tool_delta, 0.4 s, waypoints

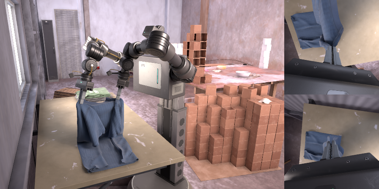R -344 376 1183, -24 94 -24, -71 0 71, 4. L -143 375 1264, -26 97 -1, -2 0 100, 3. Base. Camera 1467, 0 27 96, 100 0 0

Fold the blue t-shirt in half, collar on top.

R486544495497500508497 L515528504498500508497 B509500542
